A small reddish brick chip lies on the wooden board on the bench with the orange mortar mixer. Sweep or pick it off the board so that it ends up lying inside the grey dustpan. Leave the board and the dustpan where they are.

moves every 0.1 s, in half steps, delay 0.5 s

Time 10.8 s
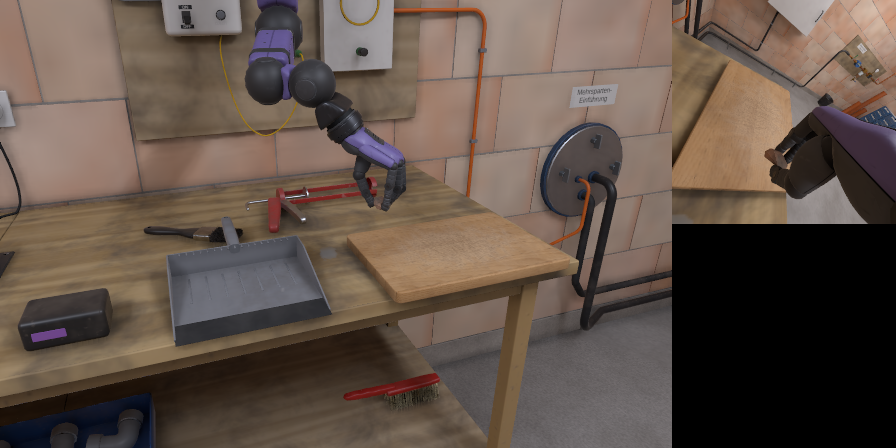C523 R518573452500600500599500488012t515531622i521560622m504556622r488554620l472556607e470505516

R435508480500534500500
R433510479500536500500
R431512479499536502500
R431516481499536502500
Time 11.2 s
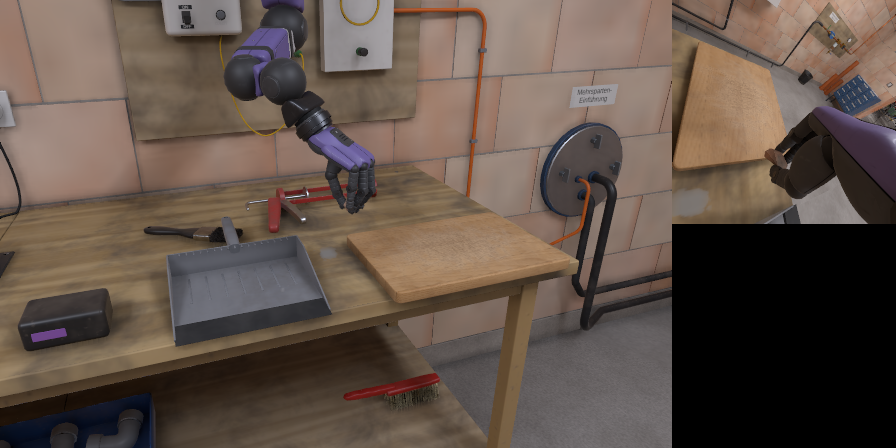C523 R505573448501600500593499463012t515531622i521560622m504556622r488554620l472556607e472504523

R425522477499536502500
R420532475500536500500
R416542474499532502500
R416554474499524502500
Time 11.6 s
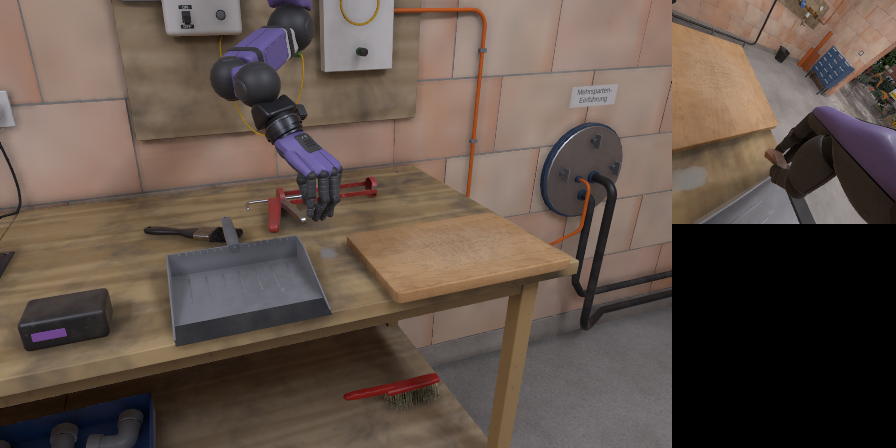C523 R492575444501600500580499440012t515531622i521560622m504556622r488554620l472556607e476504527

R427564477501516503500
R441572480
R463570490
R479558495
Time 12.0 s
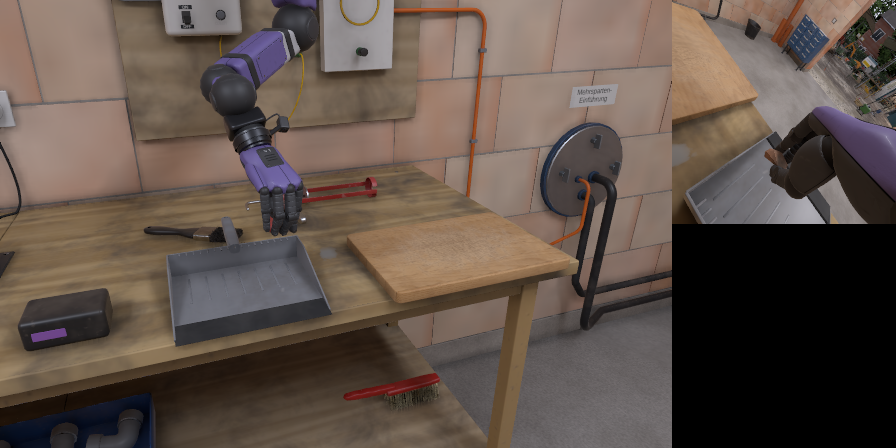C523 R476580439501600500562499422012t515531622i521560622m504556622r488554620l472556607e478504526

R492540499
hold
R502504501
hold
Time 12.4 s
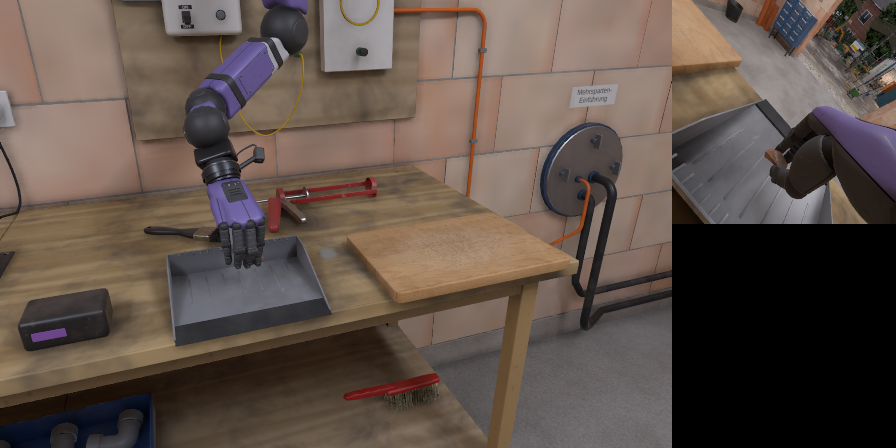C523 R462594434500600500554500416012t515531622i521560622m504556622r488554620l472556607e473505517

hold
R500502500
R500506500
R500510500
